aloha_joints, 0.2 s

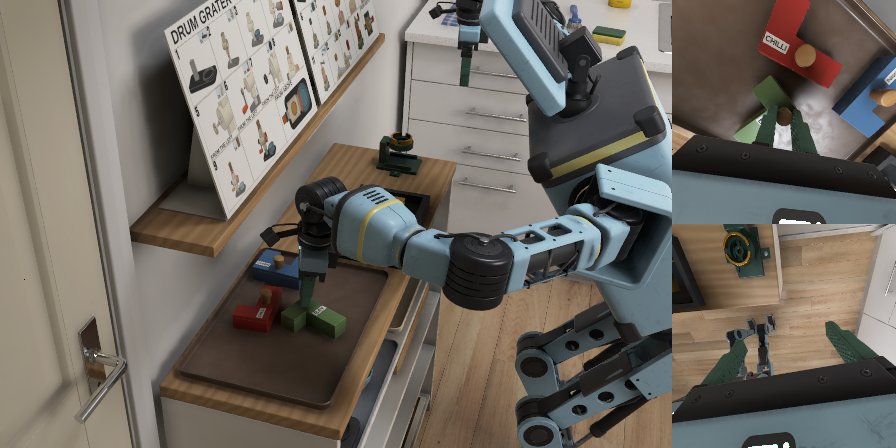R joints 164 70 -91 119 -57 115 -123, 358 -341 236, 0 0 -100, 0 -100 0, 110. L joints 135 52 -99 86 92 -86 46, 603 354 54, 14 3 -99, 20 -98 0, 20. Torso joints 322. Base. Camera 340 1582 1010, 14 -83 -54, -98 -17 1
[2.358, 0.902, -1.731, 1.506, 1.599, -1.494, 0.802, 0.18, 2.856, 1.213, -1.580, 2.070, -0.999, 2.008, -2.155, 1.00, 0.322, 0.000, 0.000, 0.000]

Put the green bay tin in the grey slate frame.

[2.358, 0.902, -1.730, 1.506, 1.599, -1.495, 0.802, 0.00, 2.856, 1.213, -1.580, 2.070, -0.999, 2.008, -2.155, 1.00, 0.322, 0.000, 0.000, 0.000]
